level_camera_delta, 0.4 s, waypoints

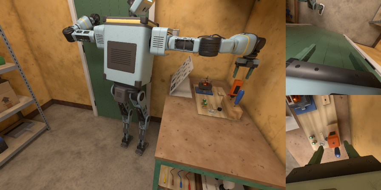R 653 338 806, 0 100 0, 97 0 -25, 66. L -463 234 1483, 0 100 1, -98 0 19, 110. Base. Camera 602, 1 52 85, 100 -1 0

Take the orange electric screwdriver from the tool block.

R501513500500499500500 L500500500500501500500 B500500500
